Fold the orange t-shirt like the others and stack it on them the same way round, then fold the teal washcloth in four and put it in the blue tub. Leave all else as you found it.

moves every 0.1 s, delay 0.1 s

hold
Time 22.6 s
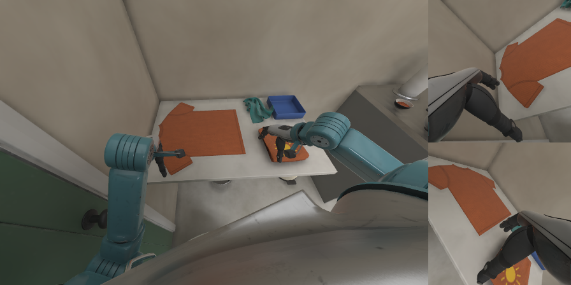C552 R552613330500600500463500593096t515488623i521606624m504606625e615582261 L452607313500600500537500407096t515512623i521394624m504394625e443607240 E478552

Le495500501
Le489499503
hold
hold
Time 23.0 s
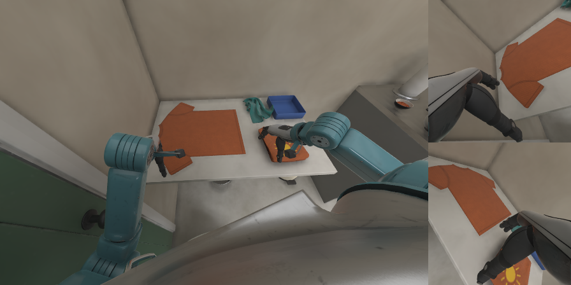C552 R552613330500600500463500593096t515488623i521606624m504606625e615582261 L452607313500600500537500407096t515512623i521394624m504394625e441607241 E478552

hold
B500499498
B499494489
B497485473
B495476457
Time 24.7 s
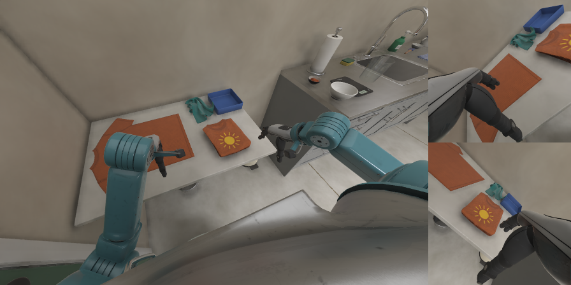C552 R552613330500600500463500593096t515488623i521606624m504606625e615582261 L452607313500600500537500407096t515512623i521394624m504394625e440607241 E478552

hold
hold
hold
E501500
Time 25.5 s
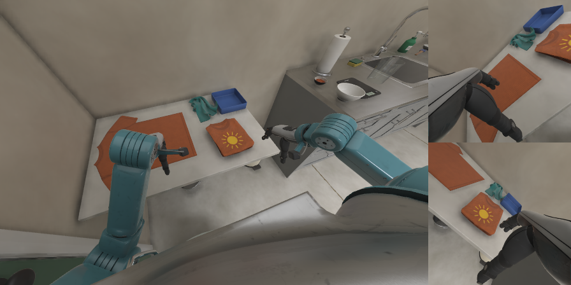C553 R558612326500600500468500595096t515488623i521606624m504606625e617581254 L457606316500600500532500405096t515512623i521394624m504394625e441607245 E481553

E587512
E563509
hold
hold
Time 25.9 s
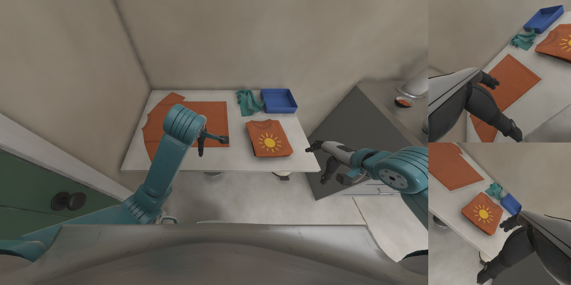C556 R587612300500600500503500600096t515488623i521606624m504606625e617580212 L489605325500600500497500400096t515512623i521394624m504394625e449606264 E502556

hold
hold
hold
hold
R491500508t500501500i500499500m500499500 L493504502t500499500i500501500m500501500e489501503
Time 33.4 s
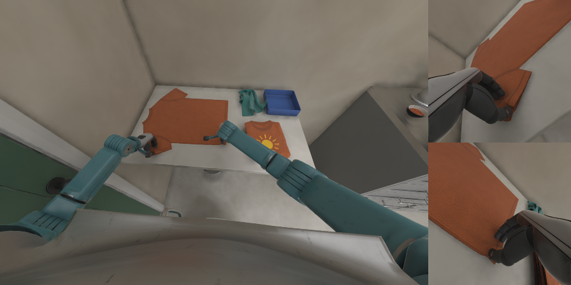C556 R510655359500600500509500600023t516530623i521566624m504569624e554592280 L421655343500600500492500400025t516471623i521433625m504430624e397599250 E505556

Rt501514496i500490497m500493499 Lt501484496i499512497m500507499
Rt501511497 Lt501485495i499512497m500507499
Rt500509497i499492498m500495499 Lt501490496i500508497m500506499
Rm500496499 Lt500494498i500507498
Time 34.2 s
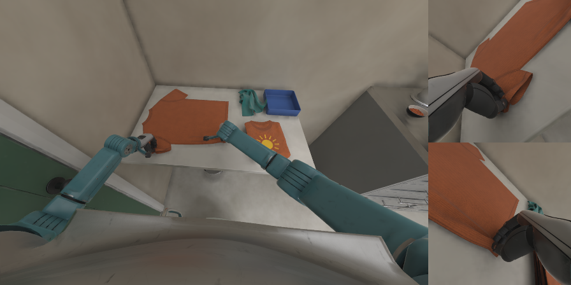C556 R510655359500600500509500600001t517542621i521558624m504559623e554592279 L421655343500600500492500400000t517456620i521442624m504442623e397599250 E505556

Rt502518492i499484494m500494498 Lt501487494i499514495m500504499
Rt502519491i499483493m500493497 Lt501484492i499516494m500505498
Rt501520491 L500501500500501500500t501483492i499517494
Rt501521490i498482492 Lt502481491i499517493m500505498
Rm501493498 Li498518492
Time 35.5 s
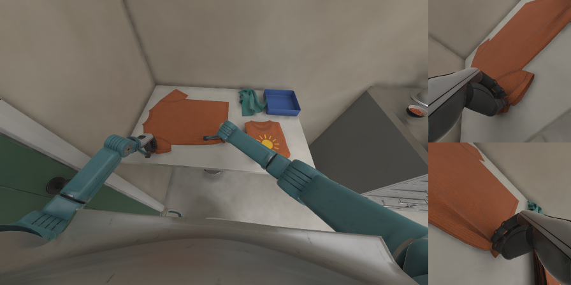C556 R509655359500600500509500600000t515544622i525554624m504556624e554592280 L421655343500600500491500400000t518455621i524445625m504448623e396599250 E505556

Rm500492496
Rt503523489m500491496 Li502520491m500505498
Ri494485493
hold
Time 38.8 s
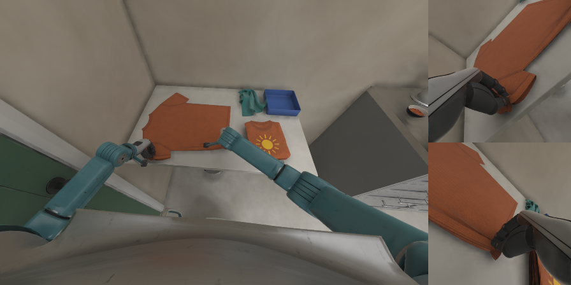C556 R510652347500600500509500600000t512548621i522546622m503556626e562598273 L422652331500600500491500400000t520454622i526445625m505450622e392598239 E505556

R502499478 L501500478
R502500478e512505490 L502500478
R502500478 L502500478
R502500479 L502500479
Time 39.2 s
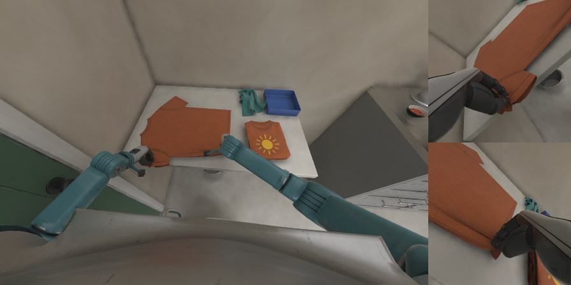C556 R511652338500600500509500600000t512548621i522546622m503556626e567601267 L422652322500600500491500400000t520454622i526445625m505450622e391596231 E505556

R501500480 L501500481
R501500482 L502500482
R501500484 L501500484
R501500487 L501500487
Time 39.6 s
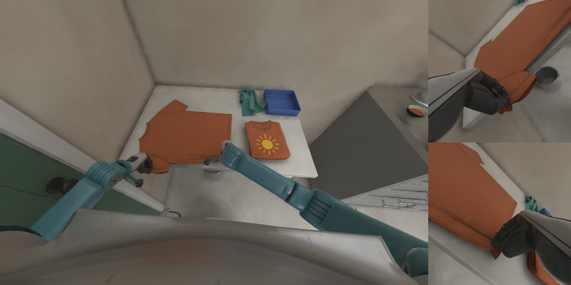C556 R511651330500600500509500600000t512548621i522546622m503556626e570603263 L423652313500600500491500400000t520454622i526445625m505450622e390594223 E505556

R501500492 L501500492
hold
hold
hold
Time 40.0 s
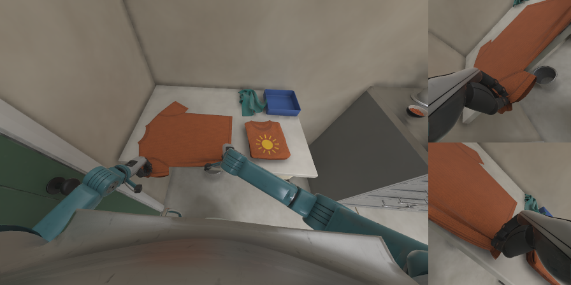C556 R512651326500600500509500600000t512548621i522546622m503556626e571604260 L423651310500600500491500400000t520454622i526445625m505450622e390593220 E505556

hold
hold
R500499502498500500500 L500493502498500500500
R500497504496500500500 L500485506496500500500
R500496505495500501500 L501479511495500501500
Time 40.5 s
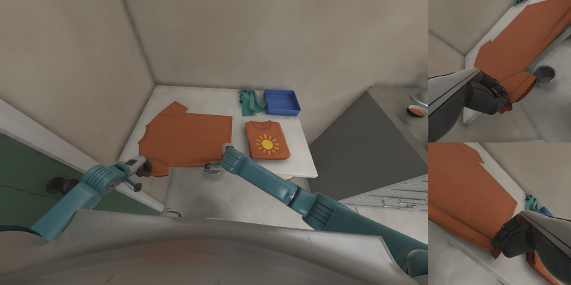C556 R512651326500600498509502600000t512548621i522546622m503556626e571604261 L423650310500600498491498400000t520454622i526445625m505450622e390593221 E505556

R500495506494500501500 L501476513495500501500
R501495508493500501500 L501475515494500500500
R501495509493500500500 L502475519493500500500
R501496510493500500500 L502476524492500501500
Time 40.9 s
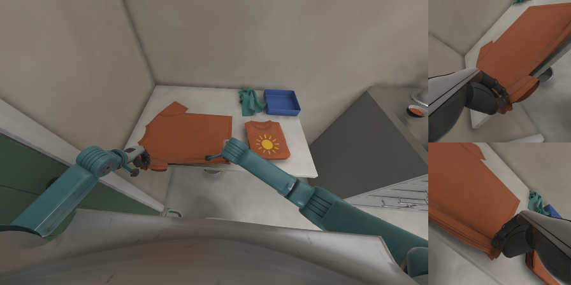C556 R512649329499599489509511599000t512548621i522546622m503556626e570602265 L424639316499600490491490401000t520453622i526444625m505450622e387592231 E505556

R501496511492500501500 L502477528493500501500
R501497511492500501500 L503480531493500500500
R501498510492500501500 L503484533493500500500
R501499510492500501500 L503488534492500501500i493520491
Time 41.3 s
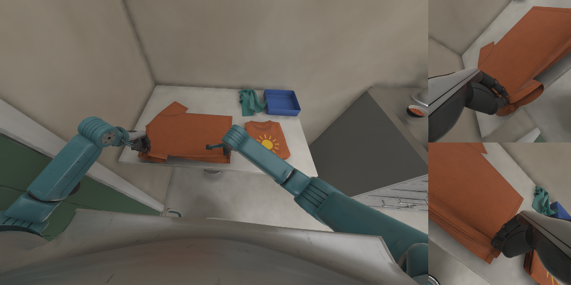C556 R512648333498597478509522597000t512548621i522546622m503556626e567599270 L425630327498598479491479403000t520453622i526444625m505450622e388593249 E505556

R501500510493500501500 L503492533492500501500
R501500509494500500500 L503496530493500501500
R501500508494500500500 L502497528494500501500i495521490
R500500506495500501500 L502498525495500500500
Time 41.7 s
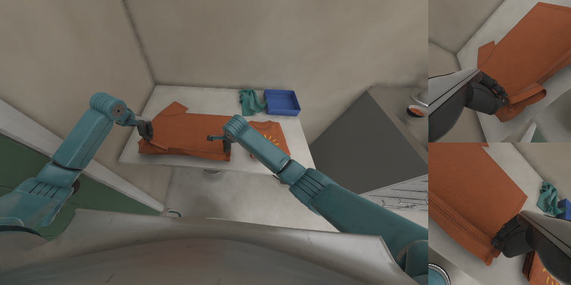C556 R513648337497594466509534594000t512548621i522546622m503556626e563595276 L426627342497594467492467406000t519453622i523444626m505450622e396590271 E505556

R500499505496500501500 L502499520495500500500
L501500511i498522490
R500500500499500500500
L500500500
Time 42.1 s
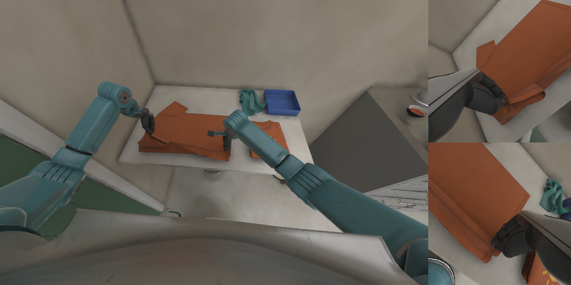C556 R513647338496593463508537592000t512548621i522546622m503556626e561594277 L426627347497593462492462408000t519453622i521443626m505450622e399589277 E505556

hold
hold
L500500499 B501500500
R500500497 L499500496 B503500500
R499500493 L499500493 B507500500
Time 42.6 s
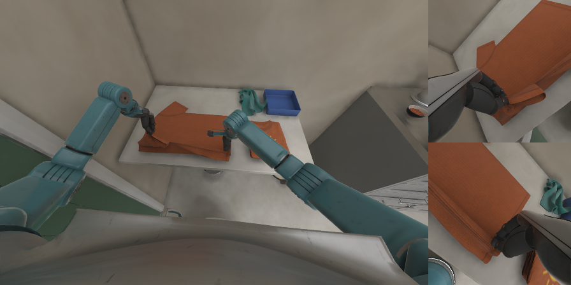C556 R513647338496593463508537592000t512548621i522546622m503556626e561594278 L426627347497593463492463408000t519453622i522443626m505450622e399589277 E505556

R499501491 L499500492 B509500500
R500501492 L499500493 B509500500
R500500494 L499500494 B506500500
hold
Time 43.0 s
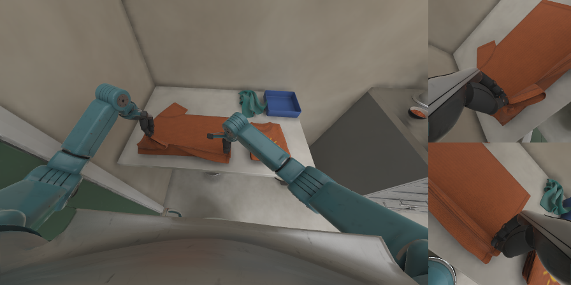C556 R512647334496593463508537592000t512548621i522546622m503556626e562596275 L426627344497593463492463408000t519453622i522443626m505450622e398589274 E505556

R500500498 L499500498 B501500500
R500500498 L499500498
R500501498 L500500498 B502500500
R499500497 L500500497 B504500500
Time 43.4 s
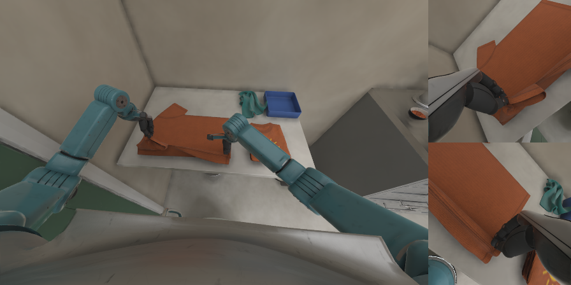C556 R512647333496593463508537592000t512548621i522546622m503556626e563596275 L426627343497593463492463408000t519453622i522443626m505450622e397590274 E505556

R499500496 L499500496 B505500500
R499500495e504500500 L499500495 B505500500
R500500494 L500500494 B506500500
R500500493 L500500493 B506500500
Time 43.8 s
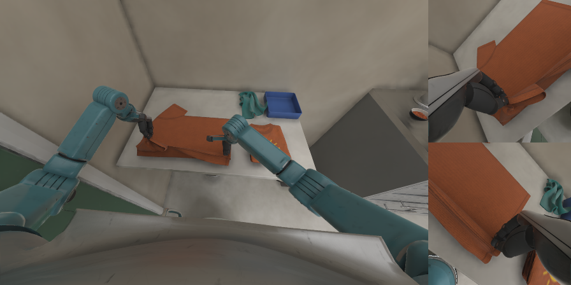C556 R512647331497593463508537592000t512548621i522546622m503556626e564596275 L426627341497593463492463408000t519453622i522443626m505450622e396590272 E505556

R499501492 L499500493 B507500500
R499500492 L499500492 B508500500
R499499492 L499500491 B509500500
R499500491 L499500491 B509500500
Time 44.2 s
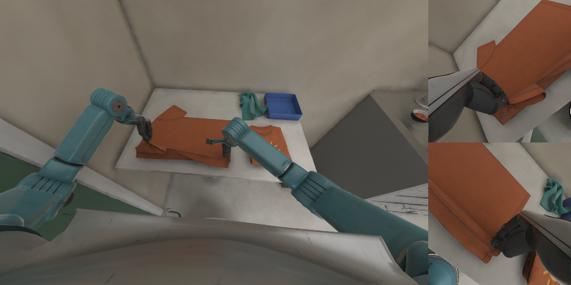C556 R512647328496593463508537592000t512548621i522546622m503556626e565597273 L425627338497593463492463408000t519453622i522443626m505450622e395590270 E505556

R499501490 L499500490 B509499500
R499500490 L499500490 B510499500
R499500490 L499500489 B511500500
R499500490 L499500490 B511500500
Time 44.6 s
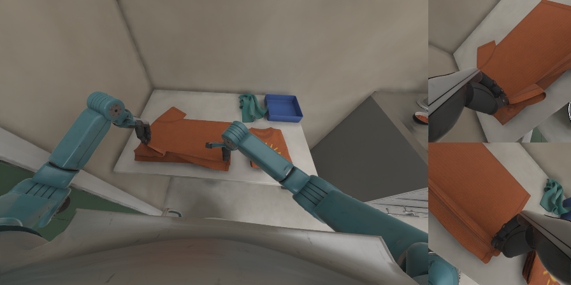C556 R511647324496593463508537592000t512548621i522546622m503556626e566599271 L425627334497593463492463408000t519453622i522443626m505450622e393591267 E505556

R499500489 L498501490 B510500499
R499500489 L499500489 B510500499
R499500489 L499500488 B511500500
R498500489 L498500489 B511500500
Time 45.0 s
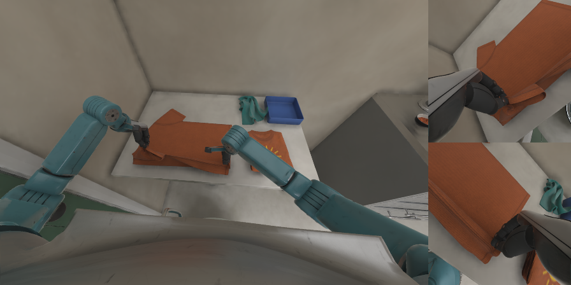C556 R511647320496593463508537592000t512548621i522546622m503556626e567601268 L424627329497593463492463408000t519453622i522443626m505450622e391591263 E505556

R499501490 L498500490 B510500500
R499500490 L499500490500499500500 B510500500
R499500489 L500500489 B510500500
R499500490 L499500491 B509500500
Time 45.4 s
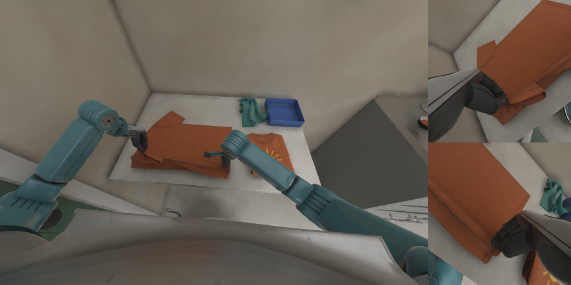C556 R510647315496593463508537592000t512548621i522546622m503556626e568602266 L424627325497593463492463407000t519453622i522443626m505450622e389591259 E505556

R499500492 L499500492 B509500500
R499500492500499500500 L499500491 B508500500
R499500492 L499500492 B508500500
R499500493 L499500493 B507500500
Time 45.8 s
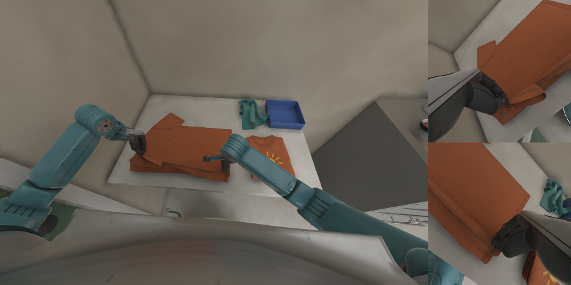C556 R510647311497593463508537592000t512548621i522546622m503556626e569603263 L424627321497593463492463407000t519453622i522443626m505450622e387590255 E505556

R499500494 L499500494 B506500500
R500500494 L500500494 B505500500
R500500495 L500500495 B505499500
R500500496 L499500496 B504499500
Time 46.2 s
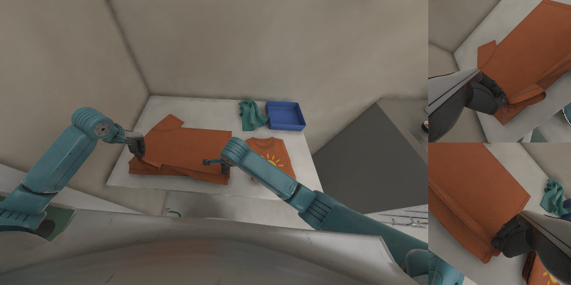C556 R510647309497593463507537592000t512548621i522546622m503556626e569604262 L423627318497593463492463407000t519453622i522443626m505450622e386590253 E505556

R500500497 B503500500
L500500498
R499500499
hold
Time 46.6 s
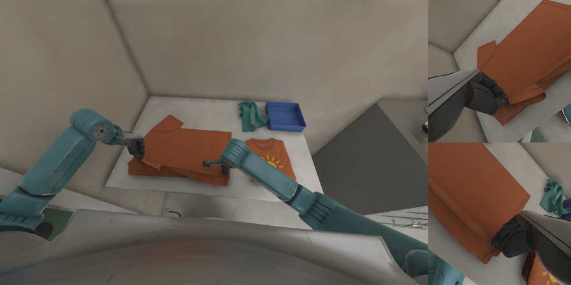C556 R510647307497593463507537592000t512548621i522546622m503556626e569604261 L423627317497593463492463407000t519453622i522443626m505450622e386590252 E505556

hold
hold
hold
hold
hold
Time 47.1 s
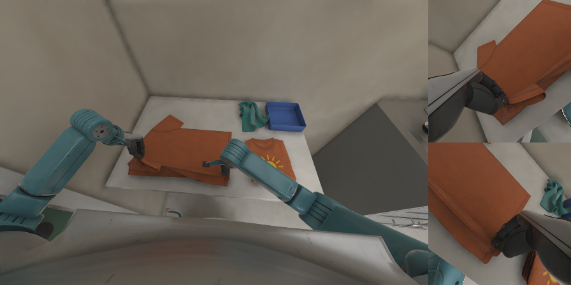C556 R509647307497593463507537592000t512548621i522546622m503556626e569604261 L423627317497593463492463408000t519453622i522443626m505450622e386590252 E505556

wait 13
R500500503499500500500 L501502507499500500500
R501500507498500500500 L501504514498500500500
R501501510497500500500 L502506519497500500500
R501501511496500501500 L503507521496500501500
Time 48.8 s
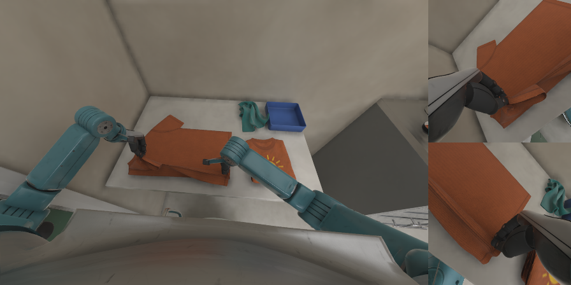C556 R510647309497592461507539592000t512548621i522546622m503556626e569604262 L423628320497592461492461408000t519453622i522443626m505450622e387590255 E505556

R502501512495500501500 L503510522495501501500
R502502513495501500500 L502512523495501500500
R502502515495500500500 L502514524495500500500
R501502515495500500500 L502517524495500501500
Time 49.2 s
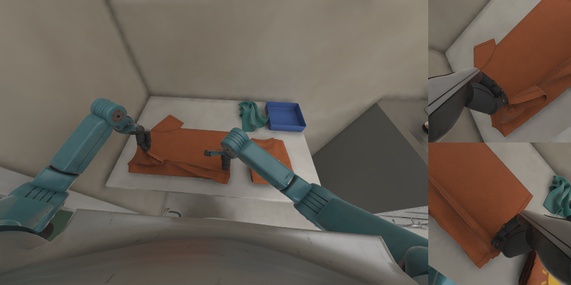C556 R510648314496589454508546589000t512548621i522546622m503556626e566602266 L424632330496589454492454412000t519453622i522443626m505450622e393591265 E505556

R502503515495500500500 L502520523495500501500
R501504514494500501500 L502521521495500501500
R501504514494500501500 L502521519495500501500
R501504513495500500500 L501522518496500500500
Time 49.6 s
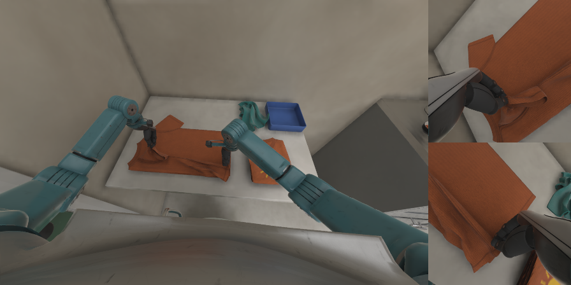C556 R511649320495584447507554584000t512548621i522546622m503556626e563599272 L425641339495584447493446416000t519453622i522443626m505450622e400591275 E505556

R501504512495500500500 L501521516496500500500
R501504510495500501500 L501518514495500501500
R501504508496500501500 L501515512496500501500
R501504507497500500500 L501513510497500501500
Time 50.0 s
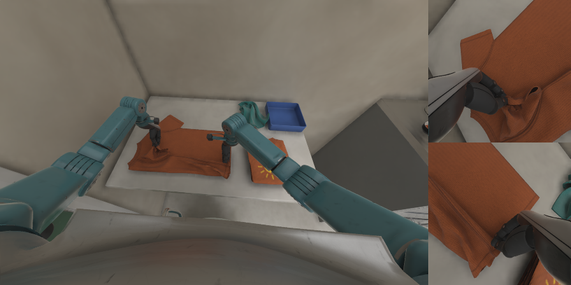C556 R511651324495580440507560580000t512548621i522546622m503556626e559595276 L426649345495580440493440420000t519453622i522443626m505450622e409589284 E505556

L500508505
L500502502500500500500
R500500500 L500500500
hold
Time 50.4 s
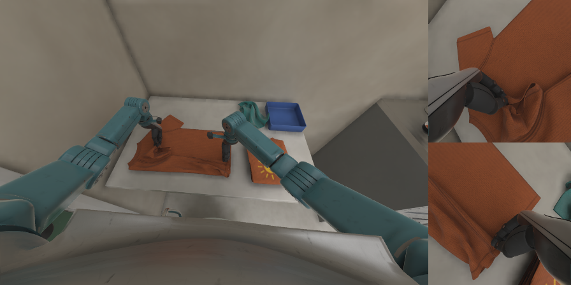C556 R511652326495579439507562579000t512548621i522546622m503556626e557594278 L426652347495579439493439421000t519453622i522443626m505450622e413588288 E505556

hold
hold
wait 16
R500500501t506519491i498490495 L500500501t499480490i498522490m500504498
Rt505509496i499496498m502493496 Lt498490495i498515494m499500500
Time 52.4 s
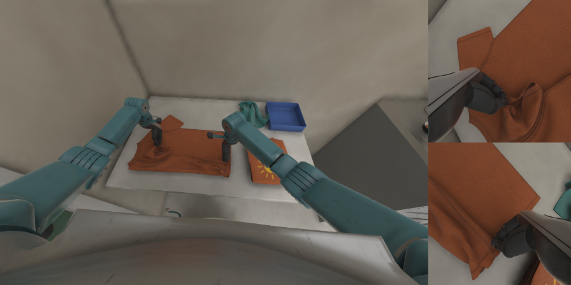C556 R511652326495579439507561579000t512549621i522546622m503556626e557593278 L426652347495579439493439421000t519453622i521443626m505450622e413588288 E505556

R500499502t503493502i499507502m502500499 L500499502t497506501i500503498m499493502
Rt502488503i500509502m501501499 Lt496511503i501500499m500492503
R500499502t503481504i500513502m501506500 L501500501t496517503i501496499m500487503
Rt504485504i500507502m500502500 L501500501t497512502i500497500m500494502
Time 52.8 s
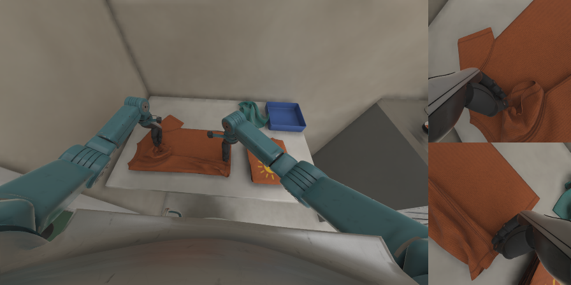C556 R511651326495579439507561579000t513541623i522554624m504558625e557593279 L426651348495579439493439421002t516460623i521443625m504444624e413587289 E505556

R500500501t501490501i499509501m500506500 Lt499510500i500493500m500493500
R500500501t500499500i499503500m500501500 L500499501t500502500i500498500m500498500
R500499502t499496499i500507500m500506500 L500499502t500504500i500494500m500495500
R501499503t499500500i500501500m500501500 L500499503t500501500i500497500m500498500
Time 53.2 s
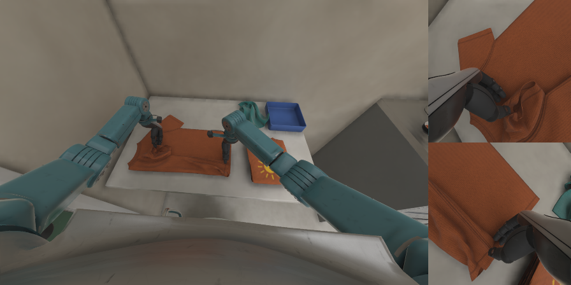C556 R511651327495579439507561579018t515530625i521563625m504563625e557593279 L426651348495579439493439421019t515471624i521437625m504436625e413587289 E505556

R501498507t500494500i500506500m500506500 L500499507t500507500i500492500m500493500
R501497512t500493500i500507500m500507500 L501497513t500507500i500493500m500493500
R501496517e496486514 L502495517
R502495519501500500500e498483516 L502494519501500500500
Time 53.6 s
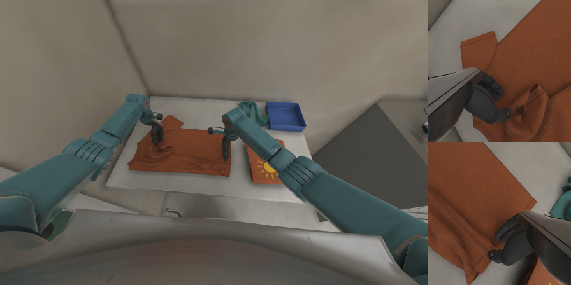C556 R512650332495579439507562579033t515523625i521571626m504571625e555589283 L427650353495579439493439421034t515478624i521428625m504428625e417583294 E505556

R502492519505500500500e502488510 L501492518505500500500
R501490518510500499500 L501490516510500499500
R501488516512500499500 L500489514512500499500
R501487516513500499500 L501488514513500499500
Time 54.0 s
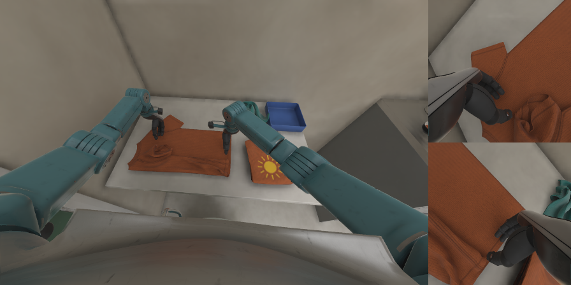C556 R512647339496584446507554584035t515522624i521572626m504572625e556586286 L427647360495584446493446416036t514479624i521427625m504428625e418581296 E505556

R502487515513500499500 L501487512513500499500
R502487512512501499500 L501487510512500499500
R501488509511500499500 L501487507511500499500
R500488508510500499500 L501488506510500499500
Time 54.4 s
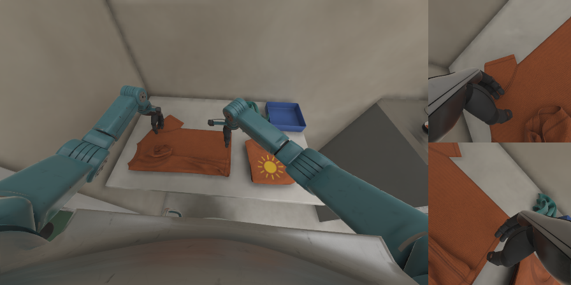C556 R513642346497593463508538592035t515522624i521572626m504572625e560587285 L427642365496593463492462408036t514479624i521427625m504428625e413585291 E505556

R500489506509500499500 L500489504509500499500
R500490504507500500500 L500491502507500499500
R500495501504500500500 L500495500
L500498500501500500500
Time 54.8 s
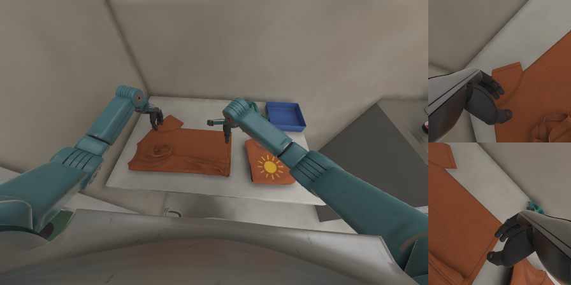C556 R513637348498597474508526596035t515522624i521572626m504572625e563588284 L428637367498597474492474404036t514479624i521427625m504428625e409587287 E505556

R500500500
hold
hold
Le506505499
Le513510498
